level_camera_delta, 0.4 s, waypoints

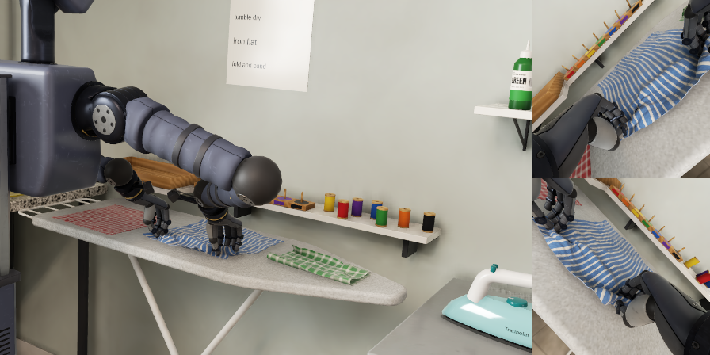R -91 512 1572, 2 100 8, 30 -9 95, 0, tips 17 48 118, 20 60 123, 4 62 123, -12 64 122, -28 66 109. L -270 511 1696, 6 100 6, -67 8 -73, 0, tips 17 -47 119, 21 -59 124, 4 -59 123, -12 -61 122, -28 -62 109. Base. Camera 1403, 1 19 98, 100 -7 0

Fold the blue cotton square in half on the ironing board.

R499501500501500499500t501507498i500492499m500496500r500496500l500496500 L501501499501500499510t498513506i499497501m500497503r500500500l500499500 B500500500
